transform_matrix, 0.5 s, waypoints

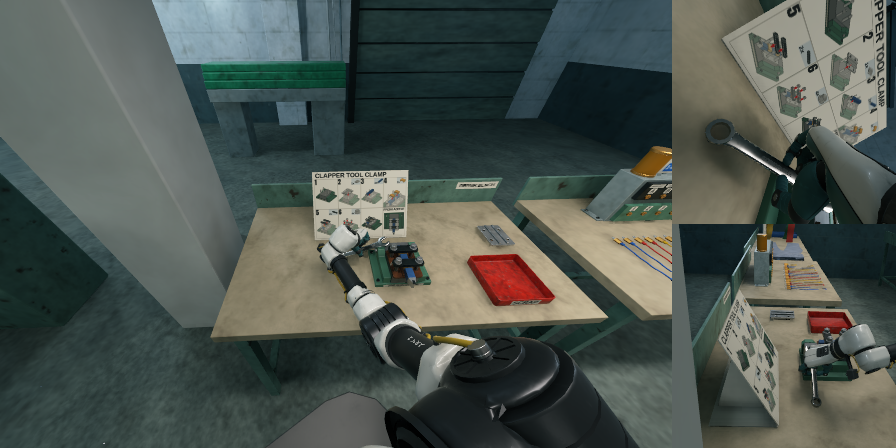R 534 -471 898, -23 -41 -88, 83 -55 4, 6, tips 17 31 107, 18 60 108, 6 45 63, -10 42 57, -22 42 52. Base. Camera 63 -50 1568, 65 -41 -65, -53 -85 0
matrix: 0.500 0.834 -0.231 0.534 0.728 -0.550 -0.410 -0.471 -0.469 0.037 -0.882 0.898; gripper: 0.006; thumb: 0.017 0.031 0.107; index: 0.018 0.060 0.108; middle: 0.006 0.045 0.063; ring: -0.010 0.042 0.057; little: -0.022 0.042 0.052
base: 0.000 0.000 0.000

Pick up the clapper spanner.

matrix: 0.499 0.835 -0.232 0.534 0.729 -0.550 -0.409 -0.472 -0.469 0.035 -0.883 0.897; thumb: 0.017 0.030 0.107; index: 0.018 0.061 0.108; ring: -0.010 0.043 0.056
